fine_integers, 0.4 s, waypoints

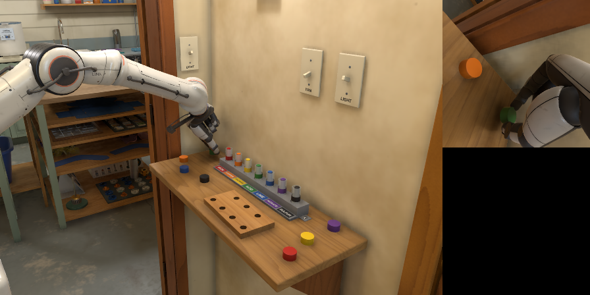R 901 200 39, 48 -14 -86, 27 96 -1, 12, tips 21 41 177, 22 87 178, 9 62 97, -14 57 86, -30 57 78. Camera 161 -786 528, 58 73 -37, 78 -62 -1
90138,20026,3874,3498,25939,-1031,1215,2121,4122,17669,2177,8734,17839,909,6201,9746,-1407,5749,8647,-2996,5662,7810

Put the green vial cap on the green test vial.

89363,14248,9874,6031,25526,-1701,0,2241,5769,17268,2475,7144,17342,917,6215,9125,-1392,5910,8031,-2998,5844,7332
